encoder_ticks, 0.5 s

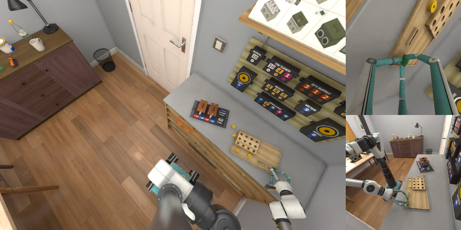R joints 94 100 -131 120 30 -16 50, 507 -477 36, 70 16 -70, 69 10 71, 19, tips 0 -11 196, 18 4 198, -17 5 198. Torso joints 364. Base. Camera 46 26 1046, 31 26 -91, 63 -77 -1
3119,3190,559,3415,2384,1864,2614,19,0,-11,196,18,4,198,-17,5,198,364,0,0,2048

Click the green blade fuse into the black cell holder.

3087,3182,578,3404,2352,1879,2649,4,0,-11,196,4,2,194,-5,3,194,363,0,0,2048
